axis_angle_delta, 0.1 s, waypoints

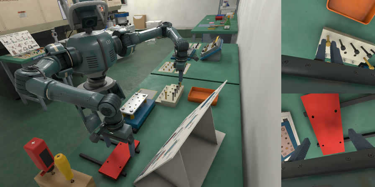R 564 -216 65, -1 0 -100, -92 -38 0, 100. L 413 365 93, 1 0 -100, 47 -88 0, 13. Base. Camera 963 -400 565, -67 53 -52, 65 75 -9

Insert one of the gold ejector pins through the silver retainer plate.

right position: 0.0 0.0 0.0; rotation: -0.26 -0.60 0.76 0.5
left position: 0.0 0.0 0.4; rotation: 0.26 0.58 -0.77 0.2; gripper: 0.9
base: 0.0 0.0 0.0
